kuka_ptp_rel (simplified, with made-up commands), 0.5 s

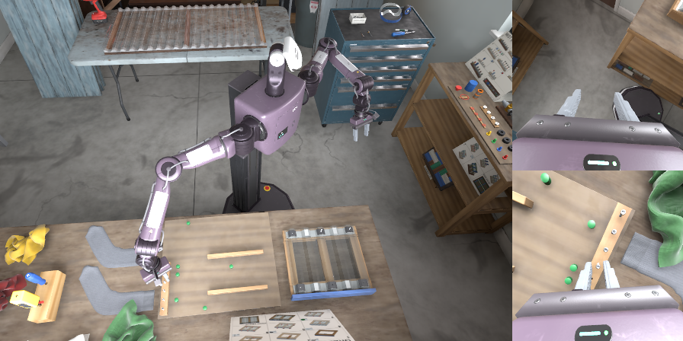R joints 91 115 -126 59 -48 24 58, 102 -768 64, 20 -5 -98, -25 -97 0, 21. L joints 89 110 -94 132 -64 -5 91, 355 386 204, 35 -11 -93, -34 -94 -1, 62. Torso joints 790. Base. Camera 621 -800 1404, -37 44 -82, 76 65 2

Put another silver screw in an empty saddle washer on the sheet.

R: PTP_REL {A1 0.92, A2 -0.40, A3 -1.74, A4 -0.48, A5 0.89, A6 0.32, A7 0.32}
R: GRIP(0.0)
